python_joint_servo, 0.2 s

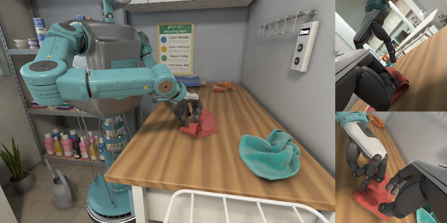R joints 67 48 -68 96 94 -46 -33, 526 -132 909, 8 20 -98, 38 90 22, 30, tips 15 24 125, 21 69 125, 4 69 126. L joints 28 9 -52 102 -1 -39 23, 489 -97 868, 42 -37 -83, -63 54 -56, 0, tips 21 -44 80, 17 -48 124, 6 -43 75. Torso joints 293. Base. Camera 707 -697 1163, -41 84 -36, 90 43 -2
right.servo_j([1.167, 0.831, -1.190, 1.670, 1.646, -0.796, -0.580])
right.gripper.move(0.030)
right.move_thumb(0.015, 0.024, 0.125)
right.move_index(0.021, 0.069, 0.125)
right.move_middle(0.004, 0.069, 0.126)
left.servo_j([0.487, 0.152, -0.905, 1.784, -0.013, -0.678, 0.404])
left.gripper.move(0.000)
left.move_thumb(0.021, -0.044, 0.080)
left.move_index(0.017, -0.048, 0.124)
left.move_middle(0.006, -0.043, 0.075)
torso.move(0.293)
base.move(0.000, 0.000, 0.000)

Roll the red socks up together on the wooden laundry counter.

right.servo_j([1.149, 0.842, -1.176, 1.673, 1.672, -0.781, -0.614])
left.servo_j([0.486, 0.152, -0.905, 1.784, -0.014, -0.678, 0.404])
left.move_thumb(0.021, -0.045, 0.080)
left.move_index(0.016, -0.048, 0.125)
